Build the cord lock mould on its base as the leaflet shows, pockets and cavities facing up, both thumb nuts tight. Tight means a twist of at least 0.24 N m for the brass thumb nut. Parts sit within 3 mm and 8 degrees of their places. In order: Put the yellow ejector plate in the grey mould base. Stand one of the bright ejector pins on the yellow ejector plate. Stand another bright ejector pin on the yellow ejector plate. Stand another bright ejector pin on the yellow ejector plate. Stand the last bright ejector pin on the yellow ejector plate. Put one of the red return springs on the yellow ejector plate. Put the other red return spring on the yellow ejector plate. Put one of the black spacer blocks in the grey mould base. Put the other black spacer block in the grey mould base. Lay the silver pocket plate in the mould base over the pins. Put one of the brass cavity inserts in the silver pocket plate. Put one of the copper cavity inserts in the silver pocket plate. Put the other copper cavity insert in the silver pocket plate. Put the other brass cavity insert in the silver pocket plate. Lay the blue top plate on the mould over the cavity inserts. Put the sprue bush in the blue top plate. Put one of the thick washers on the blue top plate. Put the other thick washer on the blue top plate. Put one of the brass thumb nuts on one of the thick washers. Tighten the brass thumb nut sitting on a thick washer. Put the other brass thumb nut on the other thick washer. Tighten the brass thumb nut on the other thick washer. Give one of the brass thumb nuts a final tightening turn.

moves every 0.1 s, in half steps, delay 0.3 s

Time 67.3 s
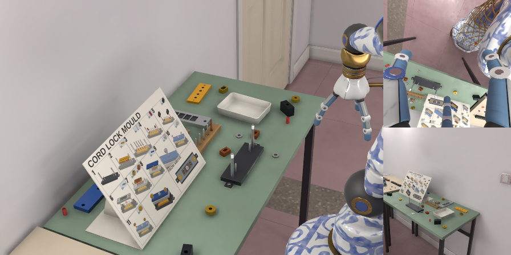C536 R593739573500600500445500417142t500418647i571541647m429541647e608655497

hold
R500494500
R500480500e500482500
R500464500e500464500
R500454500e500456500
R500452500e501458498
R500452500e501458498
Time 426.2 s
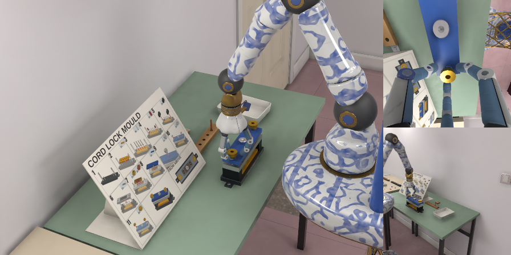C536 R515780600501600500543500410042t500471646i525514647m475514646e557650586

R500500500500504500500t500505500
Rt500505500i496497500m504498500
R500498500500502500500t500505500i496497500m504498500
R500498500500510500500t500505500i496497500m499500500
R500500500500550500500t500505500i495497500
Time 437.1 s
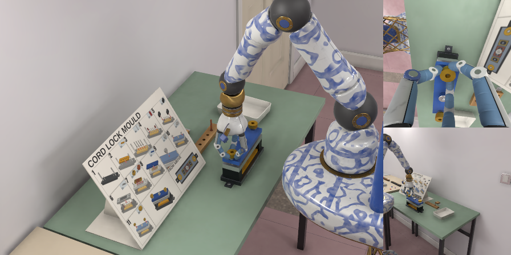C536 R516781599500600499443501582024t500481646i520499645m487516645e548652566

R503494505500572500500t501519490i475517491m510464484
R505494507502530501500t500517491i480504490m515474486
hold
hold
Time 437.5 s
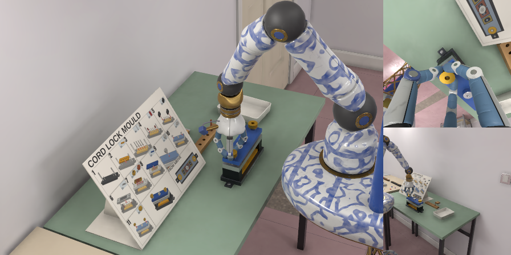C536 R514781599500600500519500598023t500483645i514492642m492523644e545654558

Rt500513494i484502493m511480491
Rt500505498i495501498m503494498
Rt500499500i501501501m498500501
Ri502503501m497501501
Rt500500499i502504501m496501500
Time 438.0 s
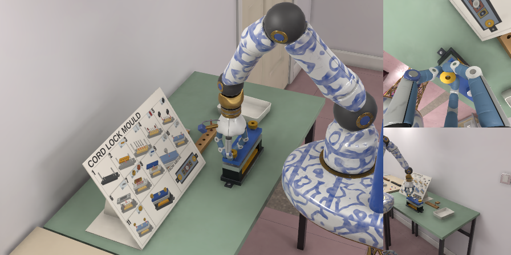C536 R515781599500600500524500597023t500482645i515490641m496523643e544655557

Rt500500499i502505501m496501500
Rt500497499i506507501m492501501
Rt500493499i510516503m488497502
Rt500492500i508521504m489496502
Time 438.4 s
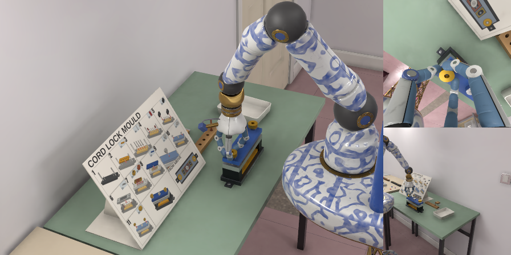C536 R515780599500600501525500597029t500478646i518489641m493524644e545654557

Ri504516504m491494502
Rt500500501i500510502m493494501
Rm495495501
Ri499502500
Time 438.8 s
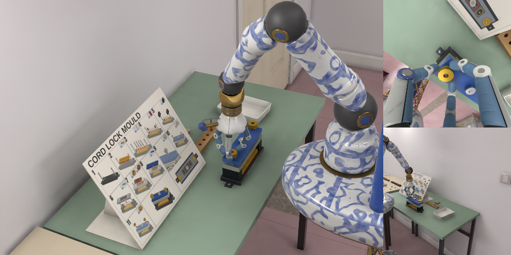C536 R515780600500600501525499597041t500470646i526508645m481521646e545654557

hold
hold
Rt500505500i496498500m504497500
hold
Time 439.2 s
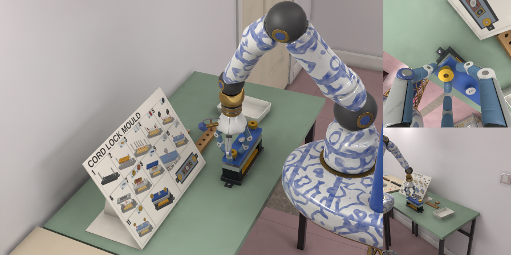C536 R515780600500600501525499597041t500471646i525514646m475515647e545654557

Rt500505500i496498500m505497500
Rt500505500i496498500m505497500
Rt500499500i496498500m505497500
Rt500499500m501499500
Ri496498500
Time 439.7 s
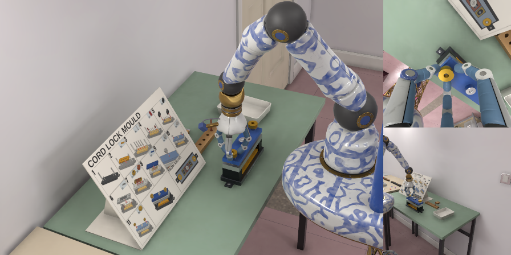C536 R515780600500600501525499597032t500476647i522512646m480512647e545654557

Ri496498500
Ri496498500
Rt500504498i496498498m506496497
Rt500512496i487493493m516490492
Rt500515494i482490489m521488489
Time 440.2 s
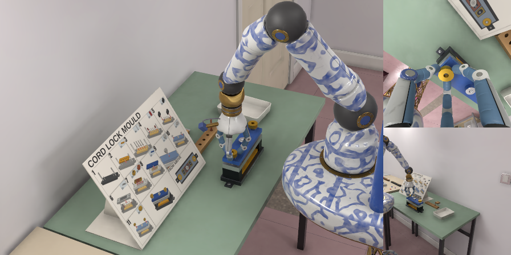C536 R515780600500600501525499597027t500476646i516509647m481511647e545654557

hold
R500498500m519489490
Rm518489490
Rt500514494
Ri482490490m519488490
R500498500499522502500t500515494i481490489m520488489
R500498500499558502500t500515493m520487488
R500498500500584500500t500516492i479489487m521486487e484516465
R498498499500594500500t500519491i475490485m522483485
R500498500500574500500t500517492i475494486m520480485
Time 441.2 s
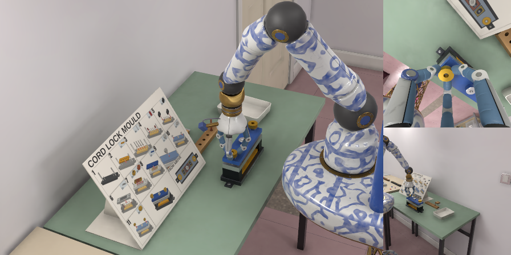C536 R515781600499600500531500595025t500477646i516508646m483512647e545654557

R500498500500536500500t500517492i472496485m519476484
Ri471499485m516473485
Ri470501485m515472485
Ri470502485m514470484
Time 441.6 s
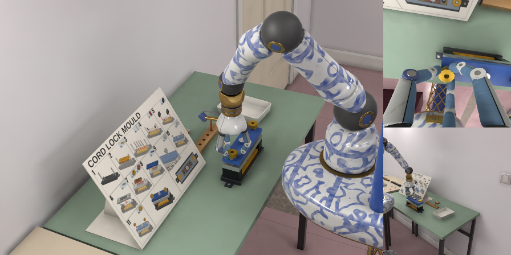C536 R515781600500600501579500562023t500480645i518502645m488517646e542658551

Rt500509496i484500493m508484493
Rt500501500i500499500m501500500
Rt500499500i501500500m500501500
Rt500499500i501501500m499500500
Rt500498500i501502500m498500500
Rt500498500i501502500m497500500
Rt500491500i509509500m489502500
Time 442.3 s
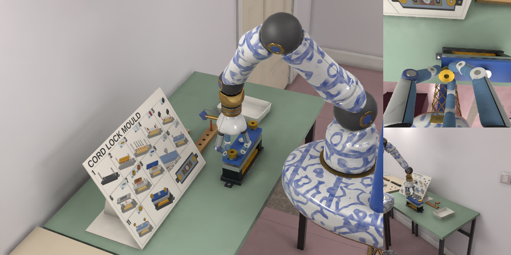C536 R515780600500600501581500558027t500478646i520501646m488519646e542658550

Ri507511500m488499500
Rt500495501i505510501m490497501
Ri502506501
Ri500503501
Ri500502500m499498500
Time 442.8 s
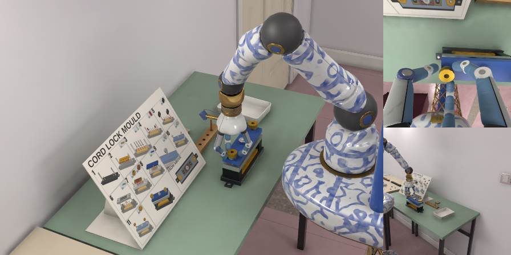C536 R515780600500600501581500558041t500470646i525508646m479520646e542658550

hold
Ri500501500
hold
R500494500
R501482498
R503468502500492500500
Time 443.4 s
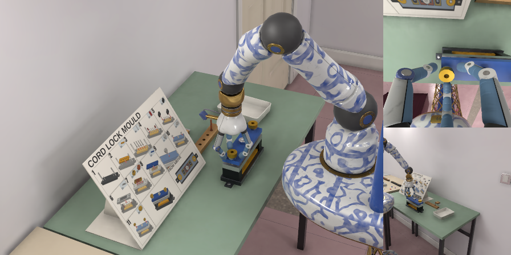C536 R515780600500600501581500558045t500470647i527515646m473515647e542658550

R505454507500478500500
R508448516500456500500
R513456528500434500500
R519472538501418498500
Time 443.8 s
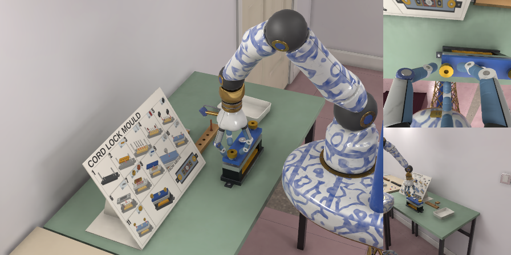C536 R516774600499600501577500564045t500470647i527515646m473515647e547654550

R521486545501410498500
R522494546501408498500
R523500549500408500500e508496545
R523504549500406500500e504498544
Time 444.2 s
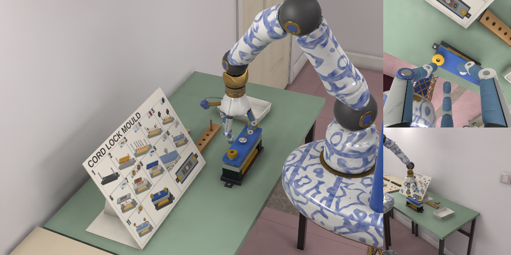C536 R519768606499600501538500592045t500470647i527515646m473515647e553649556

R522506546501408498500
R522508546501408498500
R522508546501408498500
R521508545500408500500
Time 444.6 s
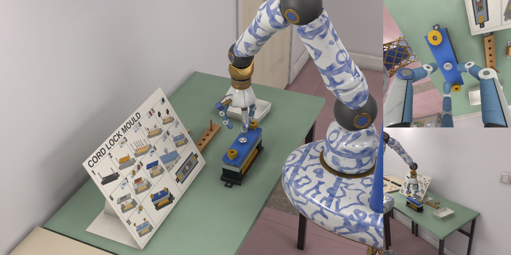C536 R524768618499600500463500593045t500470647i527515646m473515647e555648569

R522508543500406500500
R522508543501406498500
R520508539503410500500
R518508535500418500500
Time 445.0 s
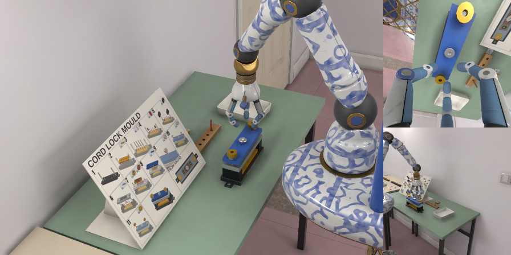C536 R529770627500600499412500548045t500470647i527515646m473515647e557648579

R516506531500430500500
R511504524500448500500
R508504516503466500500
R505502509503484500500
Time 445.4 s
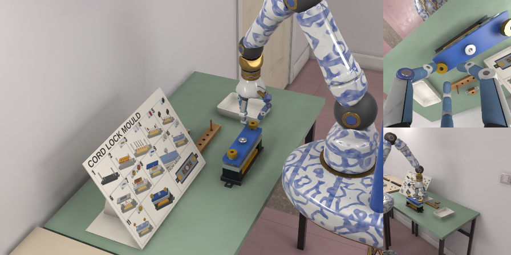C536 R533772634500600499400500495045t500470647i527515646m473515647e559649585

R502500504500494500500
hold
hold
hold
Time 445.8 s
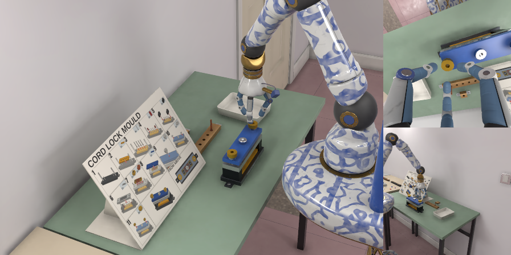C536 R534772637500600500404500473045t500470647i527515646m473515647e560649589

hold
R501508498
R502516494
R502522494
R501526498e482512506
R500526500
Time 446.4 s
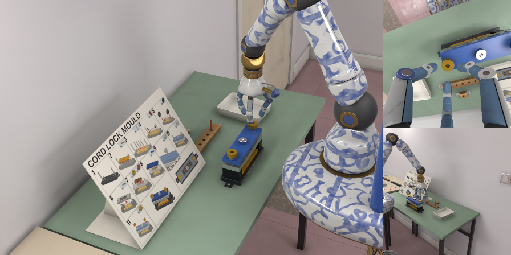C536 R534773637500600500404500473045t500470647i527515646m473515647e559649589

R500522500
R500514500
hold
R500502500
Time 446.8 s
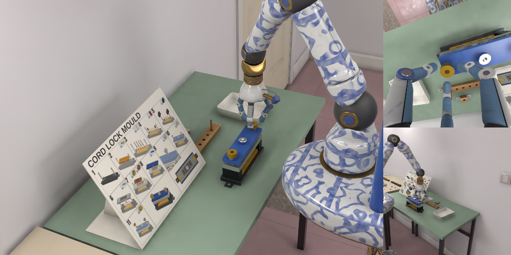C536 R534778636500600500404500473045t500470647i527515646m473515647e556652591

hold
hold
hold
Rt500505500i496498500m505497500
hold
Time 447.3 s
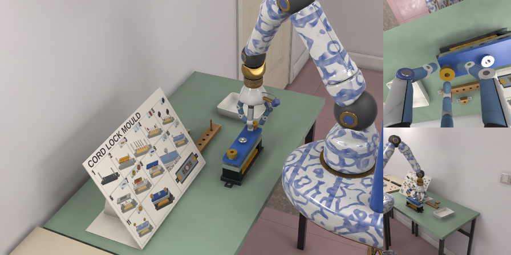C536 R534780636500600500404500473045t500470647i527515646m473515647e555653592

Rt500505500i496498500m505497500
Rt500505500i496498500m505497500
Rt500505500i496498500m505497500
Rt500505500i496498500m505497500
Rt500505500i496497500m505497500
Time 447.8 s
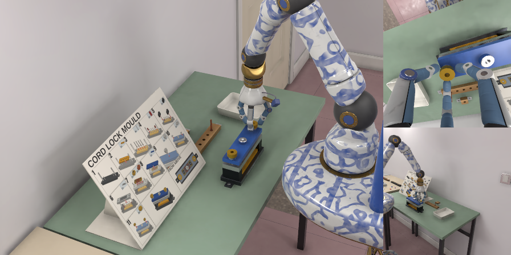C536 R534780636500600500404500473035t500475647i523513646m478512647e555653592

Rt500500499i496497500m501500499
Rt500505497i495497497m507496496
Rt500513494i485491492m517490491
Rt500517493i483490490m520488489
hold
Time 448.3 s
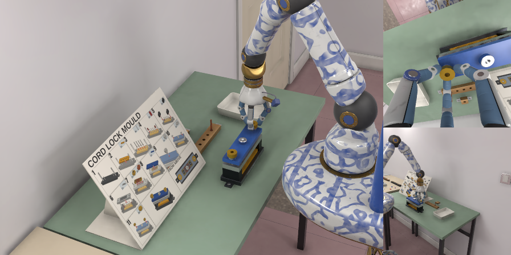C536 R534780636500600500404500473028t500478647i519511647m481511647e555653592

Rt500515493m518489490
hold
Rm517488490
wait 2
R500498500500542500500
R500498500500586500500
R498498499500600500500t500516493i482489490m518487489
R498498499500602500500t500518491i480488488m521486487
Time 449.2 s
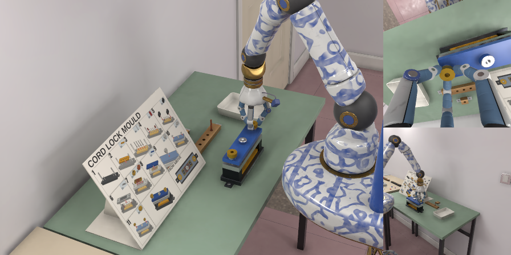C536 R534780636500600500403500477024t500480646i518511646m483510646e555653592

R498498499499602502500t500520490i478487486m523484485
R498498499499604502500i477486485m524484484e471510475
R498498499500604500500t500521489i478486486
R498498499500604500500
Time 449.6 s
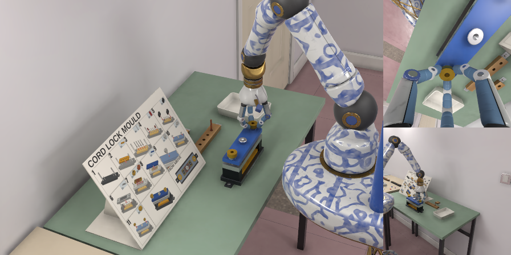C536 R534780636500600500418500557024t500480646i517511646m483510646e550654587

R498498499500604500500
R498498499500596500500
R498498499502562501500
hold
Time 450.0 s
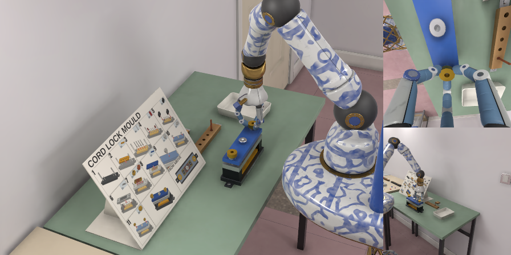C536 R535780636501600500480501598024t500480646i517511646m483510646e543657582

hold
R497498500
R497498500500506500500m523483484
R497498500500548500500
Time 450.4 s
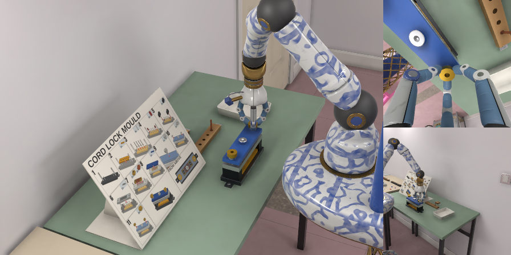C536 R535780636500600500508500600024t500480646i517511646m483510646e542658581

R497498500499592502500e470518476
R497498500499612502500
R497498500500608500500
R497498500500570500500t500520490m522481484
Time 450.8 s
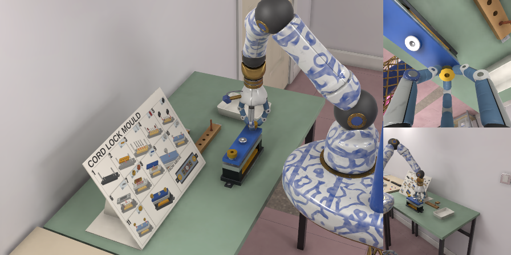C536 R535780636500600500532500595024t500480646i517511646m483510646e540659580

hold
R496498502i474490485m520477484
hold
R496498502502506501500i473491485m519476484
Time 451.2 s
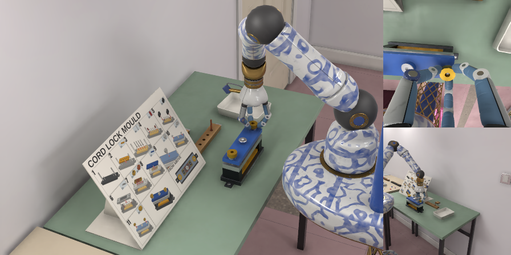C536 R535780636500600499581500559024t500480646i520508646m485513646e534664575

R496498502502530501500
R496498502500556500500
R496498502500568500500i473492485m519476484e478522483
R498498503500566500500
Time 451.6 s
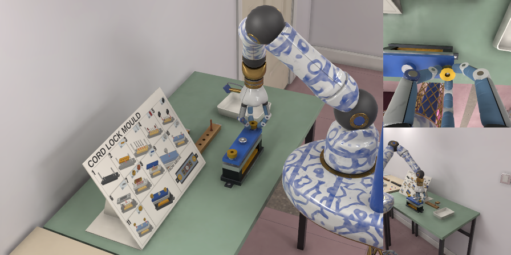C536 R535780636500600500583500555024t500480646i520508646m485512646e534664575

R499498504500544500500i470494485m519480485
Ri469495484
R500498503i469497484m520478484
Ri470499485
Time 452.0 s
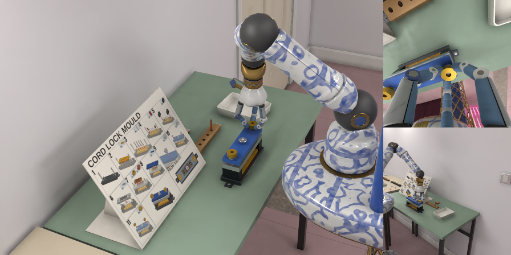C536 R534780636500600500599500512024t500481646i521506646m484510646e530668571

R502498501502506501500
R502498501502530501500
R502498501500558500500i470500485m521477484
R500498500500570500500
R500498500500568500500i469505485m519473483e480524484
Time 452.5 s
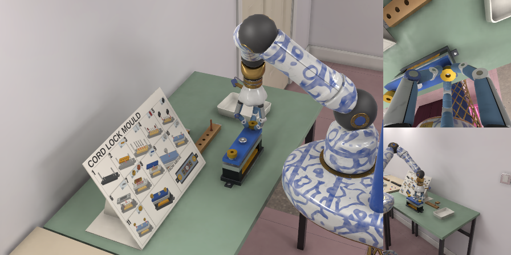C536 R534780636500600500600500510023t500482646i520506646m483511646e530668571

R503498500500544500500t501517491i468508485m517469482
Rt501517491i468509486m515467482
hold
hold
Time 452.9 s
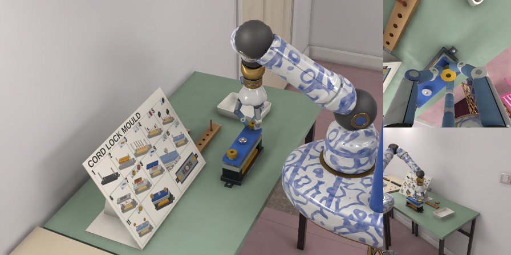C536 R534780636500600500593500463023t500483645i520501645m486516646e526672569

R503498500500550500500
R503498500500590500500
R502498497501570498500
hold
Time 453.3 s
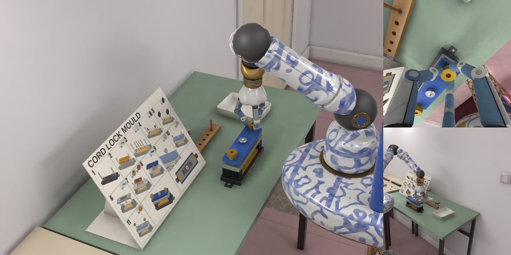C536 R534780636500600500592500460023t500483645i520501645m486516646e526672569

R499498494500508500500t501517491i472513489m514463482
Rt501518491i473514489
Rt501513493i479510492m513471487
Rt500505498i493502498m506492497
